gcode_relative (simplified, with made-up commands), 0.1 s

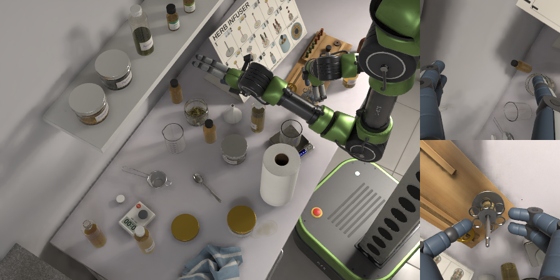R 377 25 58, -1 1 -100, -91 41 1, 47, tips 0 -33 129, 12 32 131, -12 32 131. L 550 335 305, 92 14 -36, -27 -43 -86, 126, tips 0 75 145, 12 -74 147, -12 -74 147. Base. Camera -200 951 1588, 39 -30 -87, -68 -74 -5

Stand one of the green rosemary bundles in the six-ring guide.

T1 G91 G1 X-0.1 Y0.3 Z0.8 A0.0 B0.0 C0.0 S48.0
